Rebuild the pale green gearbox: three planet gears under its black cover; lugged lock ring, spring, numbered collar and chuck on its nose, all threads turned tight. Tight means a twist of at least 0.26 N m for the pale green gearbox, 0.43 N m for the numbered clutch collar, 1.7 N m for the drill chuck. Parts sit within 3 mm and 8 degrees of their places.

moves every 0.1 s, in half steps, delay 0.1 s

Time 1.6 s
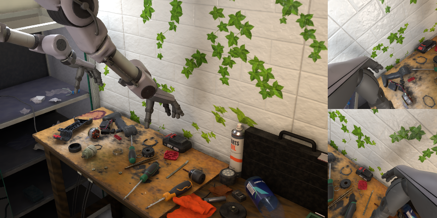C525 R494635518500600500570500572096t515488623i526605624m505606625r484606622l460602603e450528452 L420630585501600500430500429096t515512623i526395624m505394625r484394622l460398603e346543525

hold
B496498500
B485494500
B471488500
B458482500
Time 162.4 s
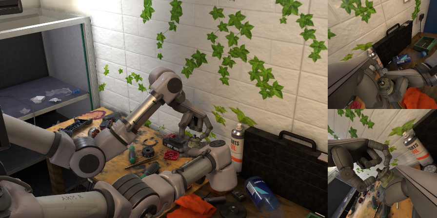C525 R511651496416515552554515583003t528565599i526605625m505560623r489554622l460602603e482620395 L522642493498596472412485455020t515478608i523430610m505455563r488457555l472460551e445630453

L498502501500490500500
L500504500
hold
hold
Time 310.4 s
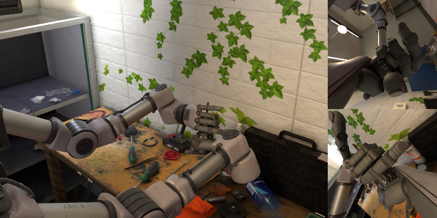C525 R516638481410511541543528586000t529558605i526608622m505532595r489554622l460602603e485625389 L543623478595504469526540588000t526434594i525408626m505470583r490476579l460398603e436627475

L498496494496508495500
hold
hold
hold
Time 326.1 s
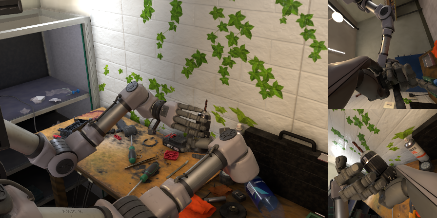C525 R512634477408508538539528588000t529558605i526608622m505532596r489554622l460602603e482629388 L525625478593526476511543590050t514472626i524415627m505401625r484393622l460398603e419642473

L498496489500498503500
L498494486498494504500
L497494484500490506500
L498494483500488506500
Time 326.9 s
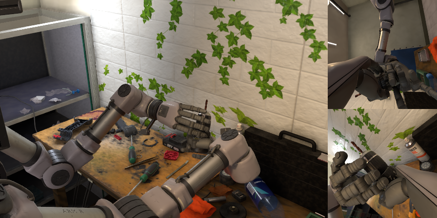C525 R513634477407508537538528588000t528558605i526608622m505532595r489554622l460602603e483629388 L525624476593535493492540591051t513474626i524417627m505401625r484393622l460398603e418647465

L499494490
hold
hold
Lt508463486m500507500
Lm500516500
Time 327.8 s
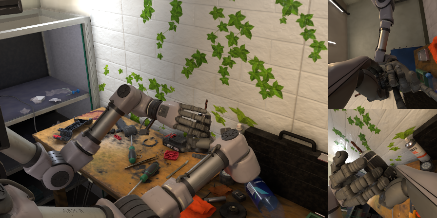C525 R513634477407508537537527589000t528558605i526608622m505532595r489554622l460602603e483628388 L525624476593536494491540591041t511475626i524417627m505421625r484393622l460398603e418648464

Lt512462487m500516495
Li498518498m500516495
Lt510460486i498516498m500516494
Lt508459486m500516494
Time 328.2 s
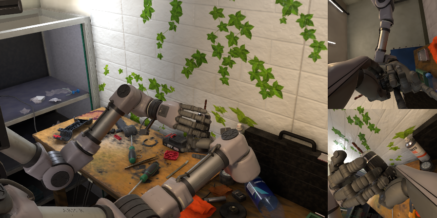C525 R513634477407508536537528589000t528558605i526608622m505532595r489554622l460602603e483628388 L525624476593536494491540591040t514478627i523420627m505425624r484393622l460398603e418648464

hold
hold
L500498497497500500500
L500502503497498500500
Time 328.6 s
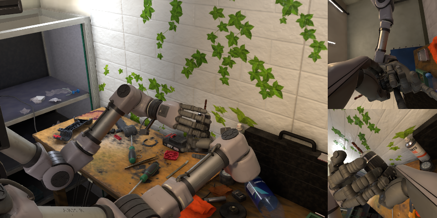C525 R513634477407508536537528589000t528558605i526608622m505532595r489554622l460602603e483628388 L525624476593536494491540591040t513478627i523420627m505425624r484393622l460398603e418648464

L498502507497496500500
L498504507498496501500
L500504506
L500502503t506460486
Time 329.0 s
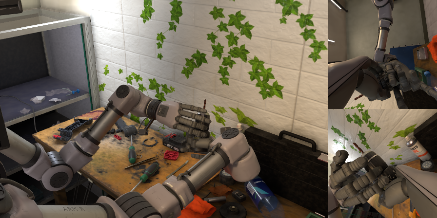C525 R512634477407507535535529589000t529558605i526608622m505532595r489554622l460602603e483627388 L525624478593537497487540591040t514476627i524418627m505424624r484393622l460398603e417648464

Lt504460486
Lt503461486
R501498502502500499500t500505496m500497496 Li498518498m500518494
Rt500502499m500499498
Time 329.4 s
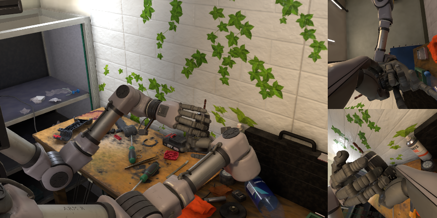C525 R512634477406507534535529589000t529558605i526608622m505532595r489554622l460602603e484627388 L525624478593537497487540591040t512475626i524418627m505423624r484393622l460398603e417648464

R502498499t500499500m500501500 Lt508462487
Ri500501500r500501500
Ri500502500r500502500
R501498502t500500499m500501500r500502500
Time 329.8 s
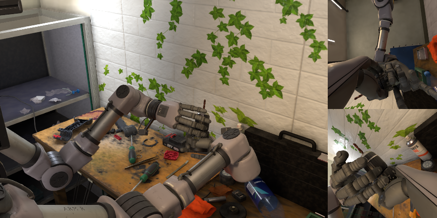C525 R512634477406507534535529589000t529556606i526609622m505533597r489555622l460602603e484627388 L525624478593536496488540591037t510473626i524418627m505424624r484393622l460398603e417648464

Rt497487509i500500501m500510510r499506500
Rt493470516i500497502m500526521r499509500
Rt488457516i500496502m500544524r499513500
Rt489473509i499494503m500529516r499509500
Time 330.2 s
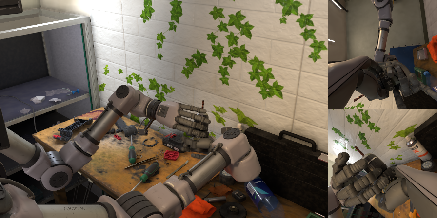C525 R512634477406507535535528589029t524536619i526608623m505551614r488563622l460602603e484627388 L525625478593537497488540591037t512473626i524418627m505425623r484393622l460398603e417648464

Rt494488502i500497501m500517506r499510500
Rt498495500i500501500m500509502r499512500
Rt499492500i500502499m500511501r499514500
Rt499489501i500501500m500513501r499515500
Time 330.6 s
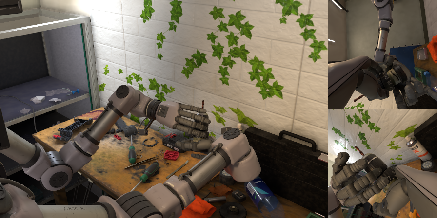C525 R512634477406507535535528589064t516514624i526606624m505579625r486578622l460602603e484627388 L525625478593537496488540591037t512473626i524418627m505425623r484393622l460398603e417648465

hold
Rt500495500
hold
hold
hold
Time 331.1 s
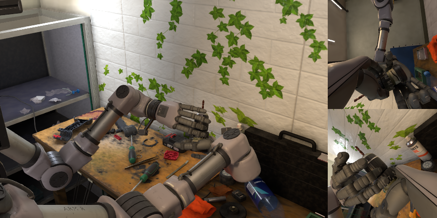C525 R512634477406507535535528589080t515503624i526606624m505590625r485590622l460602603e484627388 L525625478593537496488540591037t512473626i524418627m505425623r484393622l460398603e417648465

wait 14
L491496505
L481494511
Rl500499500 L469490519
Rl500499501 L460482524
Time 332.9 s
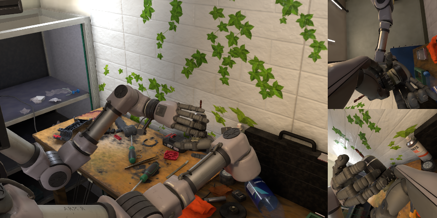C525 R512634477406507535535528589080t515503624i526606624m505590625r485590622l460602603e484627388 L523624479593537496487540591037t513473626i524418627m505425623r484393622l460398603e415649466

Rl500499501 L443478532
Rl500498501 L426474540498500501500
L419478547492498507500
Rl500499501 L420486549485496510500
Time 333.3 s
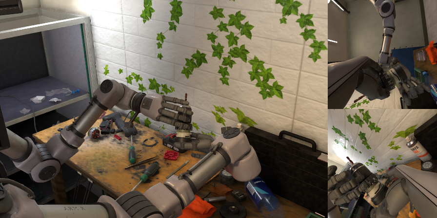C525 R512634477406508534535528589080t515504624i526606624m505590625r485590622l461600604e484627388 L510620485593537497487541590037t514473626i524418627m505425623r484393622l460398603e401648477

Ri500499500l500501500 L436500543478496517500
Ri500498501l500501500 L457514535473494521500
Ri500498501l500498501 L470520532472494522500
Ri500498501 L470520529472494522500
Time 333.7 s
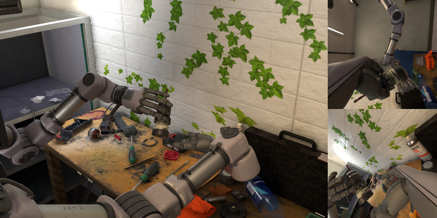C525 R512634478406507534535528589079t515504624i526605625m505590625r485590622l461598605e484627388 L496621494588547494478552583037t514473626i524418627m505425623r484393622l460398603e383641490

Ri500497501l500498501 L467520532473494524500
Ri500497500l500498501 L465520533473492524500
Rl501498501 L467520532473492524500
Ri500498500l501498501 L467520532470494524500
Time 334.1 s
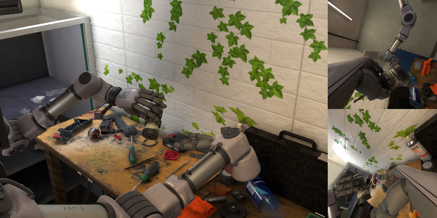C525 R512634477406507534535528589077t515504624i525601626m505590625r485590622l462595607e484627388 L489626501579559487465563569037t514474626i524418627m505425623r484393622l460398603e374636495

Ri500498500l501498501 L470520532472494522500
Rl501498501 L468522533473494524500
Ri500497500l501497501 L467522532473494524500
L467520532472492522500
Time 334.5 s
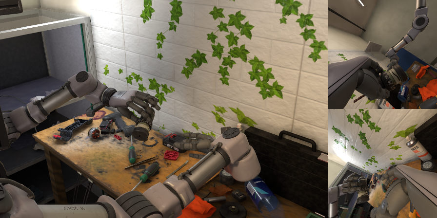C525 R512634477406508534535528589076t515504624i525598626m505590625r485590622l462593608e484627388 L481631507569568476450569553037t513474626i524418627m505425623r484393622l460398603e367631499

Ri500498500 L468520533470492524500
Ri500498500 L468522533471494525500
Ri500497500 L468522533473494524500
Ri500497500 L470522532473494524500
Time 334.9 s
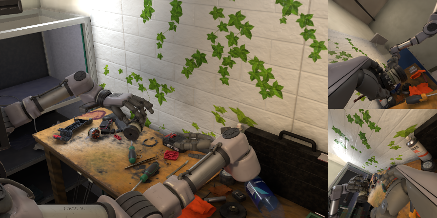C525 R512634477406507534535528589074t515504624i525595626m505590625r485590622l463590608e484627388 L473636513558573464436568535037t513473626i524418627m505425623r484393622l460398603e362626501

Ri500497500 L467522532473494524500
Ri500497500 L467522532473492524500
L468522533472492522500
L468522533472494522500
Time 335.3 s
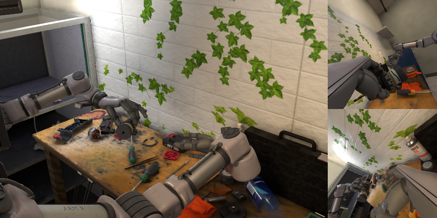C525 R512634477406508534535528589072t515504624i525591626m505590625r485590622l463590608e484627388 L466642520547573451423561517037t513473626i524418627m505425623r484393622l460398603e361624502

L468522533473494524500
L468524533473494524500t507463487
L467524532473494524500
L467524532473494524500
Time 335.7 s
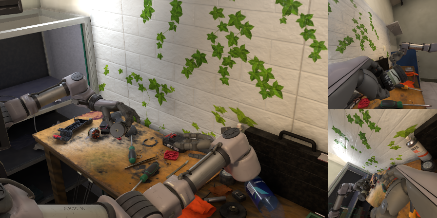C525 R512634477406508534535528589072t515504624i524590626m505590625r485590622l463590608e484627388 L458647526538569438413549501037t513473626i524418627m505425623r484393622l460398603e362623503

L468524533473492524500
L468526533473492524500
L468524530472494522500
L467524532472494522500
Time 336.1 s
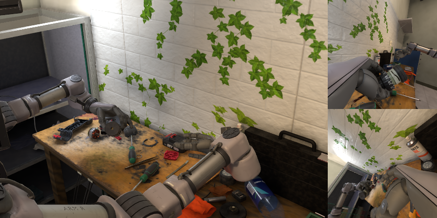C525 R512634477406507534535528589072t515504624i524590626m505590625r485590622l463590608e484627388 L451652532530560426406532488037t513473626i524418627m505425623r484393622l460398603e365623504

L473520529477494520500
L476518524480496517500
L482514519485496513500
L488508513489498509500
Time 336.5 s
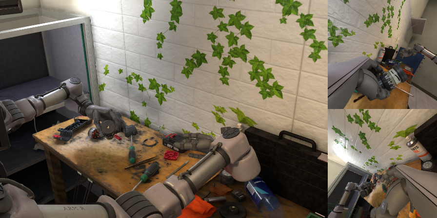C525 R512634477406507534535528589072t515504624i524590626m505590625r485590622l463590608e484627388 L444657538526549417403515479037t513473626i524418627m505425623r484393622l460398603e371623505

L492502507
hold
L501498502501500502500
L501498502
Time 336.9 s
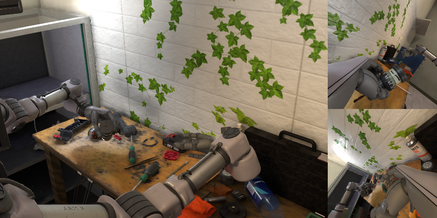C525 R512634477406507534535528589072t515504624i524590626m505590625r485590622l463590608e484627388 L442658539524546415403510478037t513473626i524418627m505425623r484393622l460398603e373622506

hold
hold
L500502500503500500500
L500506500507500502500
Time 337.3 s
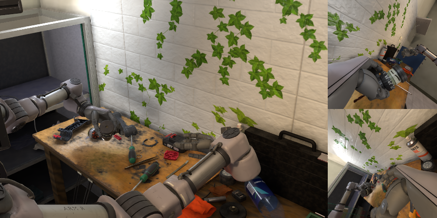C525 R512634477406508534535528589072t515504624i524590626m505590625r485590622l463590608e484627388 L442658539524547415403509478037t513473626i524418627m505425623r484393622l460398603e373622506

L501510502514500504500
L501516502524500506500
L500520500529500506500
L498524501533500508500
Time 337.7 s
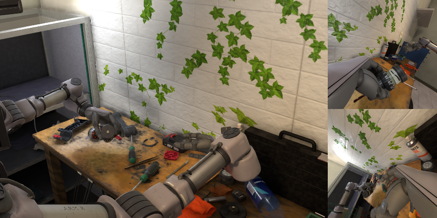C525 R512634477406508534535528589072t515504624i524590626m505590625r485590622l463590608e484627388 L443662540522559422403509479037t513473626i524418627m505425623r484393622l460398603e370623505

L500526500535500509500
L502528499535500509500
L502526499535498509500
L503526500535498509500
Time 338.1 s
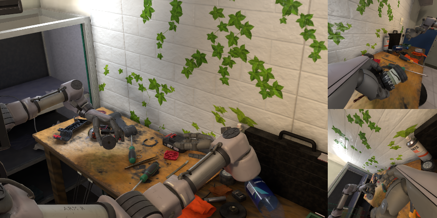C525 R512634477406508534535528589072t515504624i524590626m505590625r485590622l463590608e484626388 L442669540517578440402507481037t513473626i524418627m505425623r484393622l460398603e363624503

L502528499533500508500
L502530499533500508500
L502528499531500508500
L502528499525500507500
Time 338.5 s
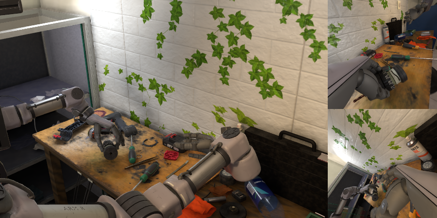C525 R512634477406508534535528589072t515504624i524590626m505590625r485590622l463590608e484626388 L442676540511592462402504482037t513473626i524418627m505425623r484393622l460398603e356626500

L502524499518500505500
L502518499513500502500
L500510500507500502500
L500508500
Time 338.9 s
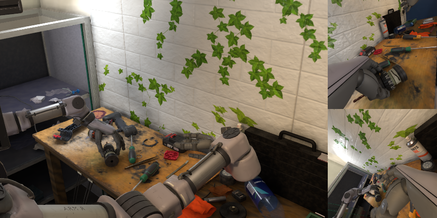C525 R512634477406508534535528589072t515504624i524590626m505590625r485590622l463590608e484627388 L443682540508596474402503482037t514473626i524418627m505425623r484393622l460398603e355629496

L501506502
L501506502
hold
L500504500
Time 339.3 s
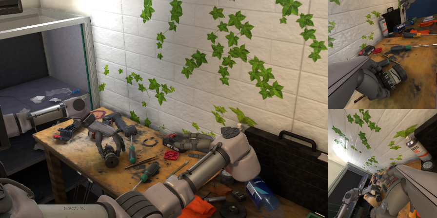C525 R512634478406507534535528589072t515504624i524590626m505590625r485590622l463590608e484626388 L443683540507596474402503482037t514473626i524418627m505425623r484393622l460398603e356631496

hold
hold
Lt502489497i501491500m500493500
Lt502526498i501486499m500486501
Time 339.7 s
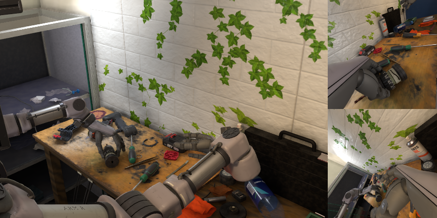C525 R512634478406507534535528589072t515504624i524590626m505590625r485590622l463590608e484627388 L443683541507596474402503482037t514473626i524417627m505425623r484393622l460398603e356631495

Lt505532497i502483498m500485501
L502504499t505534496i501490499m500485500
L500502500t499511498i500501500m500493500
Lt496497500m500499500
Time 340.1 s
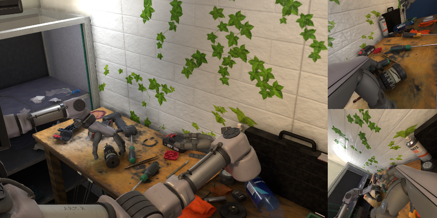C525 R512634477406508534535528589072t515504624i524590626m505590625r485590622l463590608e484627388 L443684540507596474402503482086t519504623i525400626m505407624r484393622l460398603e356631495

Lt496490501m500503501
Lt498492501i500503500m500503501
Lt500495501
Lt500497500
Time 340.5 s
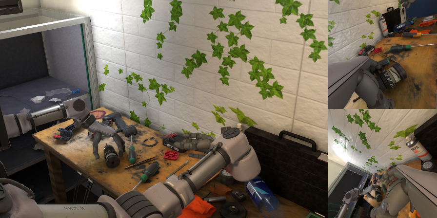C525 R512634477406508534535528589072t515504624i524590626m505590625r485590622l463590608e484627388 L443684540507596474402503482073t515496624i525406626m505409625r484393622l460398603e356631495

Lt500498500
hold
L500498500
L500486500
L500474500
L500464500
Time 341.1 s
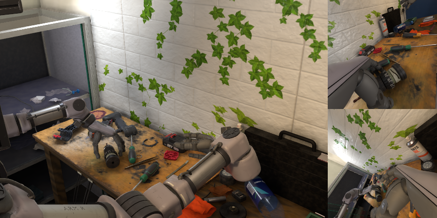C525 R512634477406508534535528589072t515504624i524590626m505590625r485590622l463590608e484627388 L443682540507596474402503482071t515493624i525407626m505409625r484393622l460398603e355630496

L500458500
L500450500
L500442500
L500436500
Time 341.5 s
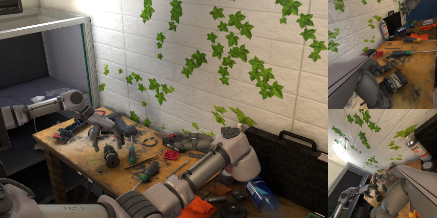C525 R512634477406507534535528589072t515504624i524590626m505590625r485590622l463590608e484627388 L442673540507596474402503482071t515493624i525407626m505409625r484393622l460398603e352625499

L500436500
L500448500
L500462500
L500482500
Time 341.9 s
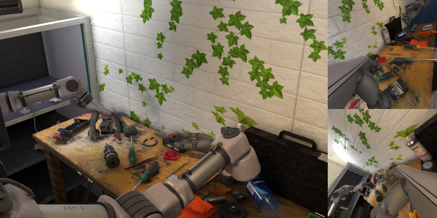C525 R512634478406507534535528589072t515504624i524590626m505590625r485590622l463590608e484627388 L442661541507596474402503482071t515493624i525407626m505409625r484393622l460398603e348614503

L500494500
L500500500
hold
hold
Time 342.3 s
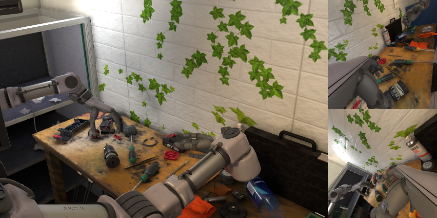C525 R512634477406507534535528589072t515504624i524590626m505590625r485590622l463590608e484627388 L442658540507596474402503482071t515493624i525407626m505409625r484393622l460398603e348612504

hold
hold
hold
hold
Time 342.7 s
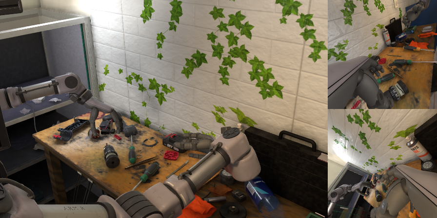C525 R512634477406508534535528589072t515504624i524590626m505590625r485590622l463590608e484627388 L442658540507596474402503482071t515493624i525407626m505409625r484393622l460398603e348612504

hold
hold
hold
hold
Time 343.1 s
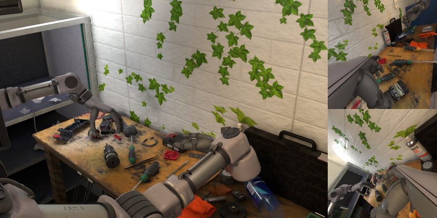C525 R512634477406508534535528589072t515504624i524590626m505590625r485590622l463590608e484627388 L442658540507596474402503482071t515493624i525407626m505409625r484393622l460398603e348612504

done
